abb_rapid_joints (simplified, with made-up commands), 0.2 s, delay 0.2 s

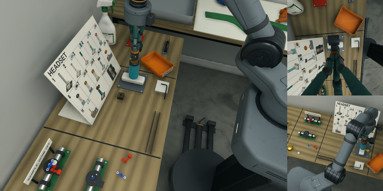R joints 39 -34 43 81 -18 66 -162, 614 -134 230, 0 0 -100, -65 -76 0, 9. Torso joints 812. Base. Camera 341 475 792, 19 -56 -81, -90 -42 8
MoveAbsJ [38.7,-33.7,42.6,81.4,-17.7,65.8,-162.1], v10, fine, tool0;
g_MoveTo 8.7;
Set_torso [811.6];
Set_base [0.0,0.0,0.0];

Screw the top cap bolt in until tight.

MoveAbsJ [38.5,-33.6,42.6,81.5,-17.6,65.7,-160.1], v10, fine, tool0;
g_MoveTo 0.3;
Set_base [0.0,-0.1,0.0];
